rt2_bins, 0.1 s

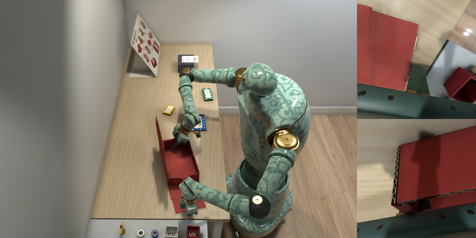R 530 -119 23, 51 -1 -86, 1 100 -1, 9. L 543 291 12, 0 0 -100, 3 100 0, 0. Base. Camera 746 1021 1389, -15 -69 -71, -97 23 -2

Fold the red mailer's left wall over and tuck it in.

0 128 128 128 128 128 128 237 128 127 128 128 128 128 254 128 128 128
